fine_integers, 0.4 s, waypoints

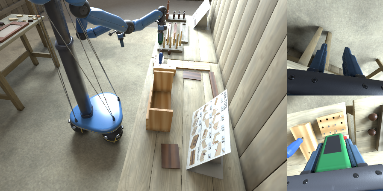R 647 53 244, 1 0 -100, 35 94 0, 46. L 329 238 119, 12 1 -99, 0 100 1, 36. Base. Camera 236 -1377 993, 13 71 -69, 98 -18 -1
64749,5251,24423,5504,30878,39,4606,32864,23836,11942,-32,30168,220,3627,0,0,0

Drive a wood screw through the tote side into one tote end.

64601,5312,24111,5505,30890,21,3635,32825,23827,11957,-32,30161,222,3627,1,2,2
